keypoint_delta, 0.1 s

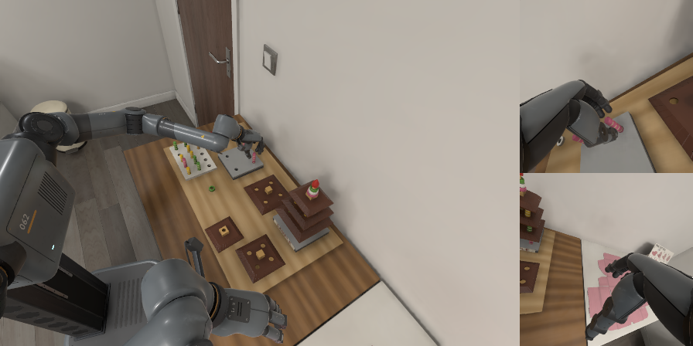R 7 570 104, 0 100 -1, 100 0 -6, 96, tips 17 -13 122, 29 106 123, 6 107 125, -18 107 121. L 16 776 748, 8 100 1, -79 7 -62, 30, tips 16 -23 124, 26 -70 125, 6 -70 124, -13 -40 66. Base. Camera 1664, 4 77 64, 100 -5 0

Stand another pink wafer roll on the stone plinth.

R500500500 L494484503504500502497501496t500499500i500500500m500500500r500500500 B500500500
